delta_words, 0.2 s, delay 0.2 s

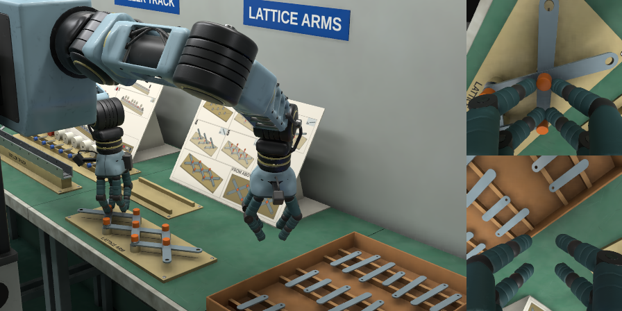R 74 530 1141, -1 99 14, -100 0 -7, 24, tips 18 -20 131, 19 20 131, -19 20 131, -19 -20 131. L -268 612 1437, 7 100 -2, 19 0 98, 13, tips 19 14 131, 19 -15 132, -19 -6 131, -19 9 131. Base. Camera 662, 0 32 95, 100 -1 0

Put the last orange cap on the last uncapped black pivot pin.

R right 0 open 1t500501500i500500500m500499500r500500500 L left 1 up 6 away 1 open 9t500504500i500497499m500488500r500509500 B500500500
